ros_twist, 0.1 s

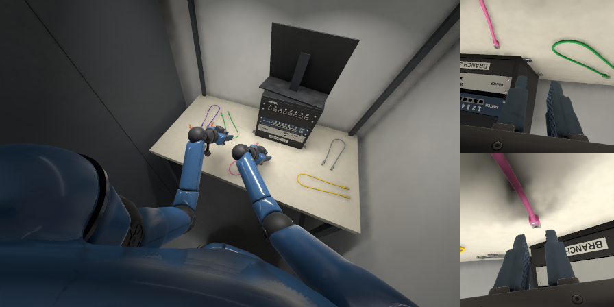R 627 -4 41, 56 -52 -65, 67 74 0, 22. L 637 212 113, 71 -35 -62, 44 90 0, 26. Base. Camera 100 23 742, 56 19 -81, 32 -95 0

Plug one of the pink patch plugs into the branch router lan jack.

right_twist: {linear: {x: 0.015, y: -0.019, z: -0.061}, angular: {x: -0.04, y: -0.07, z: -0.02}}
right_gripper: {position: 0.022}
left_twist: {linear: {x: 0.000, y: 0.000, z: 0.000}, angular: {x: 0.00, y: 0.00, z: 0.00}}
left_gripper: {position: 0.026}
cmd_vel: {linear: {x: 0.000, y: 0.000}, angular: {z: 0.00}}
